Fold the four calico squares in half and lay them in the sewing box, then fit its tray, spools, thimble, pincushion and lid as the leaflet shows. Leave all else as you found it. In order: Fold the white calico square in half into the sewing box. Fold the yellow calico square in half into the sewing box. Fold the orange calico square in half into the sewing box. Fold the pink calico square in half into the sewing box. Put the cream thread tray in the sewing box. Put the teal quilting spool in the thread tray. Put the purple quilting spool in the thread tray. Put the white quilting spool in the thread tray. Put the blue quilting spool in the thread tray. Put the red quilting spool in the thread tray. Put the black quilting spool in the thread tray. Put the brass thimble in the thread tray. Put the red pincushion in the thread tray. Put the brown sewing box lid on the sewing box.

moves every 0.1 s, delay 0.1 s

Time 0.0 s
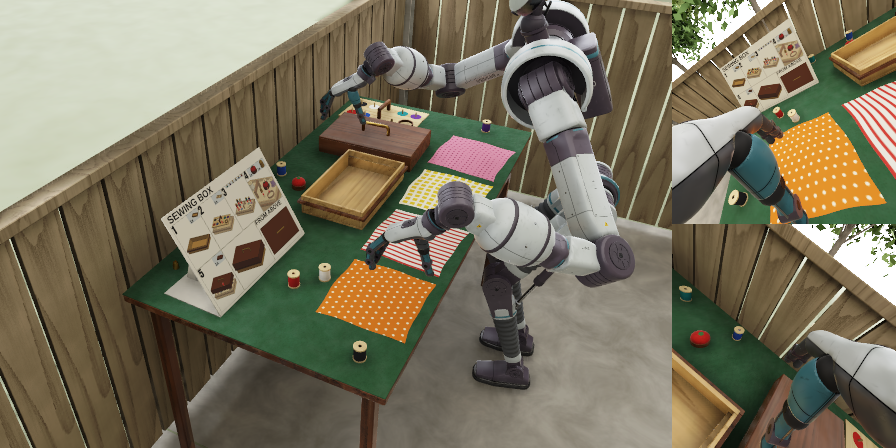C535 R505747760499600500404499529119t521486652i530630654m506630655e608740825 L541755563500600500596500471119t521513652i530370654m506370654e666748558

hold
B499501500
B496504499
B493508497
B489513495
B485517494
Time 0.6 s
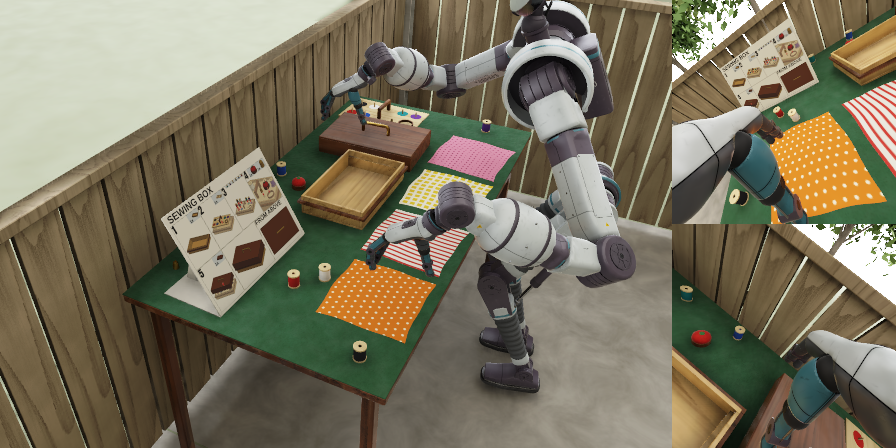C535 R506747759499600499404500529119t521486652i530630654m506630655e609740823 L541755562500600500595500470119t521513652i530370654m506370654e666748556

B481521494
B478524493
B476528491
B474530490
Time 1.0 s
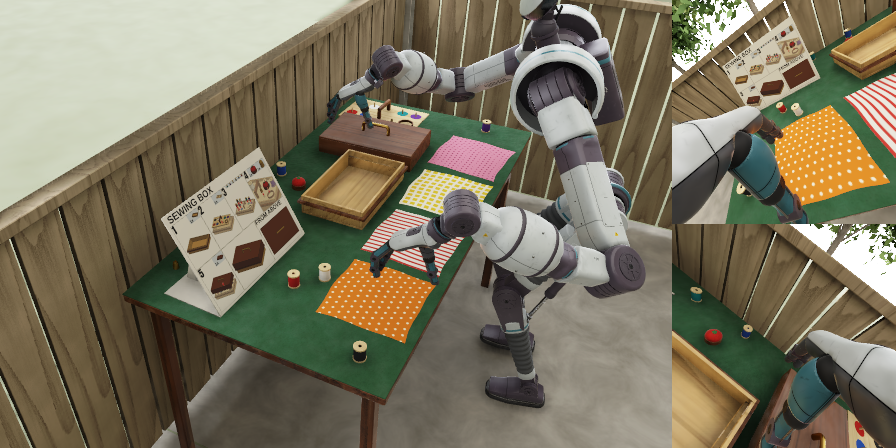C535 R512747751499600499405500531119t521486652i530630654m506630655e617740813 L543755553500600500595500468119t521513652i530370654m506370654e669748546

B471533489
B469535488
B468536488
B467537488
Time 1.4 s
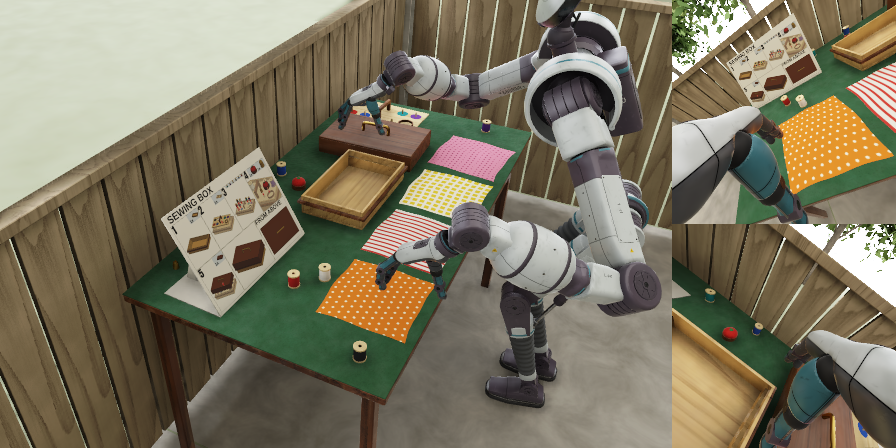C535 R522747740499600499406500534119t521486652i530630654m506630655e628740798 L546755540500600500594500465119t521513652i530370654m506370654e671748529

B467538488
B467539487
B467538487
B467537488
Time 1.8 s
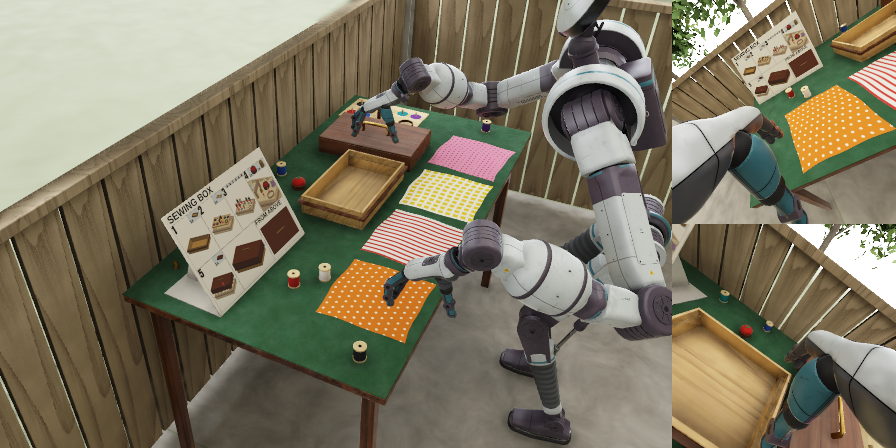C535 R533747725499600500407499537119t521486652i530630654m506630655e641740779 L550755525500600500592500462119t521513652i530370654m506370654e674748509

B468536489
B470535489
B472532489
B474529490
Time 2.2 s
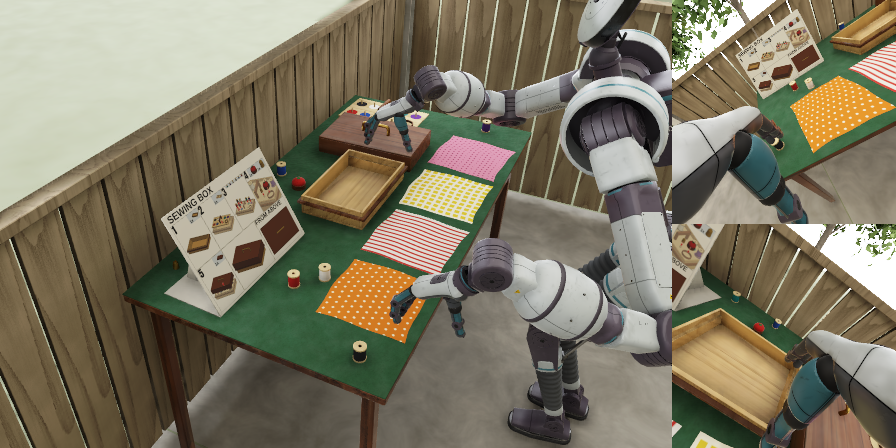C535 R543746710499600500409499541119t521486652i530630654m506630655e653740761 L553755510500600500591500459119t521513652i530370654m506370654e676748490

B476527491
B479524492
B483520494
B486516495
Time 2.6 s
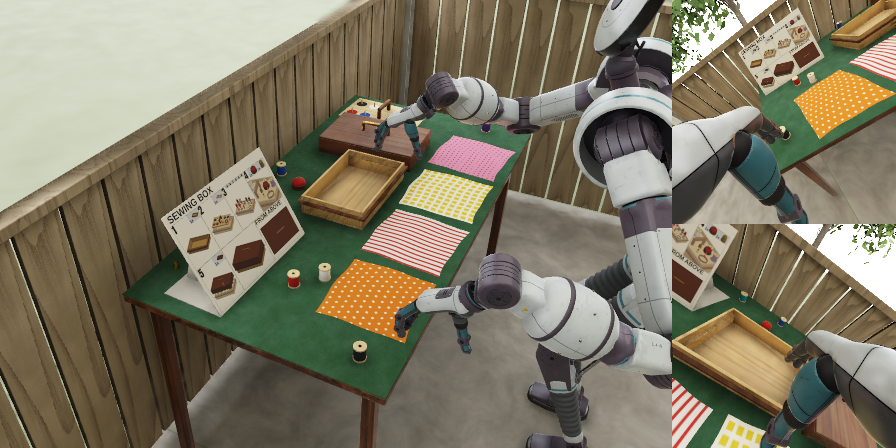C535 R550746700499600500410499543119t521486652i530630654m506630655e662740747 L554755499500600500590500456119t521513652i530370654m506370654e677748475

B489511496
B493507497
hold
hold
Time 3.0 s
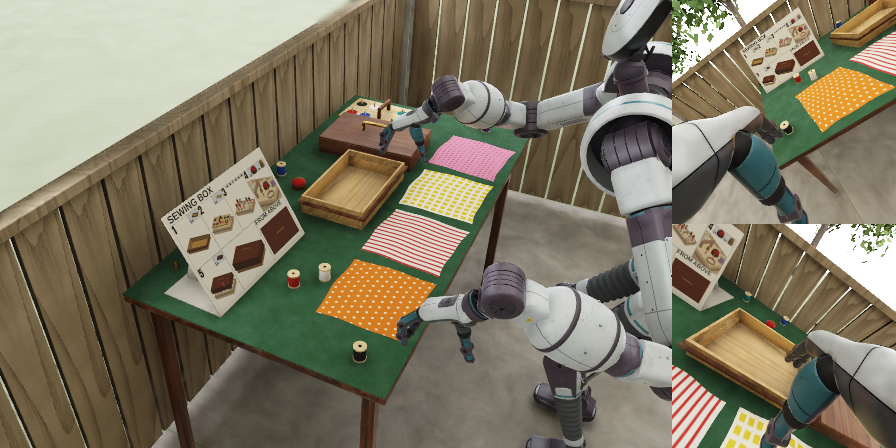C535 R553746694499600500410499544119t521486652i530630654m506630655e665740741 L555755494500600500589500455119t521513652i530370654m506370654e678748469

hold
hold
hold
hold
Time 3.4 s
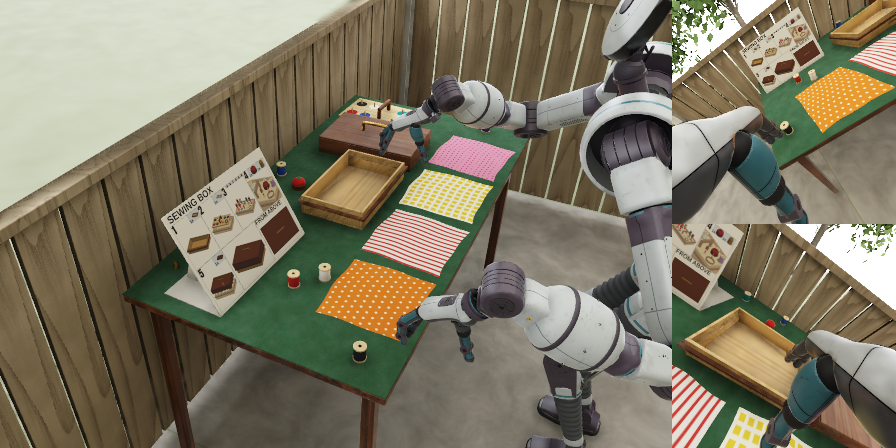C535 R553747695499600500410500544119t521486652i530630654m506630655e665740741 L555755494500600500589500455119t521513652i530370654m506370654e678748469

hold
hold
R501501498t500501500i500499500m500499500 L497500506t500499500i500501500m500501500
R502501496t500504501i500497501m500498500 L495500512m500502500
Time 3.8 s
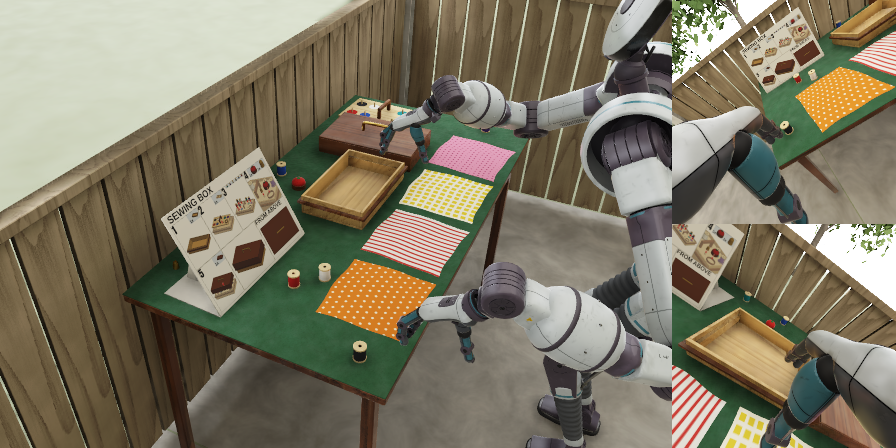C535 R553747695499600500410499544119t521486652i530630654m506630655e665740741 L555755494500600500589500455119t521513652i530370654m506370654e678748468

R504503493t500501500m500499500 L491500520t500497501i500504501m500503500
R505504490t500502501i500496501m500496500 L488500528t500495501i500504501m500501500
R506505487500501500500t500505501i500495500m500495500 L486500534t500494501i500505501m500504500
R507506486t500507501i500496500m500495500 L486501538500501500500t500494500i500505500m500505500
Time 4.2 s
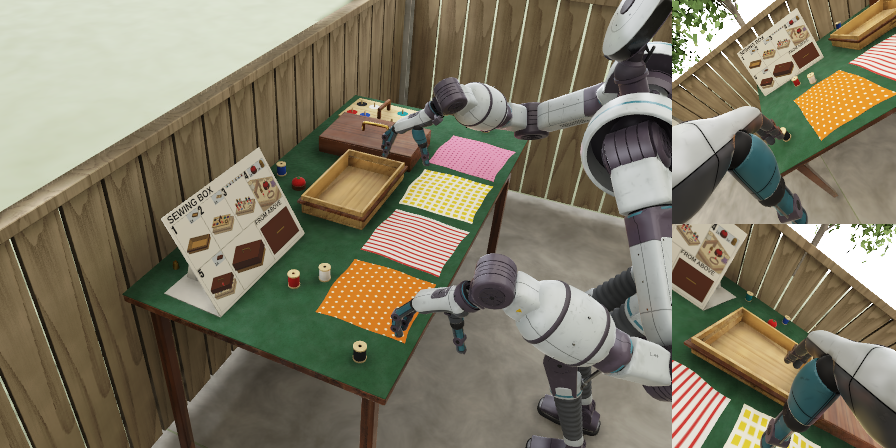C535 R555748692499600500410499545117t521489652i530626655m506628654e666741740 L551755502500600500589500455117t522510653i530374655m506372654e673748468

R507507486t500506500i500496499m500495500 L486501539t500495500i500504500m500505500
R507506487t500504500i500496500m500495500 L486501539t500495500i500504500m500505500
R507507486500500499500t500504500i500495500m500495500 L487502540t500495500i500504500m500505500
R507508487500501499500t500505500i500494500m500495500 L488503539501501501500t500495500i500504500m500506500
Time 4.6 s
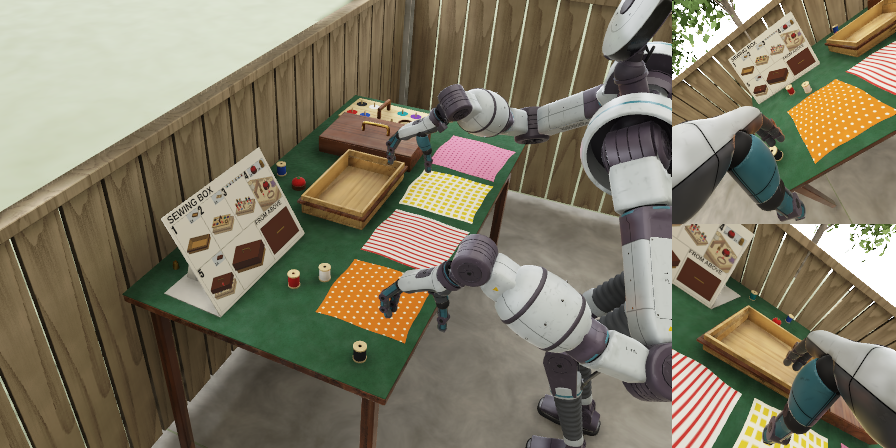C535 R558750686499600500411499545103t522497653i530619654m506621654e666744737 L545755519501600499589499454103t522503653i530381655m506378654e662747467

R507508487m500495500 L490502539t500495500i500504500m500505500
R507507487t500504500i500495500m500494500 L491502538t500495500i500505500m500506500e476503506
R506507487t500504500i500494500m500495500 L492503538t500495500m500505500e475503507
R506508488500501500500t500505500m500494500 L493504538t500495500i500505500m500506500e476502507
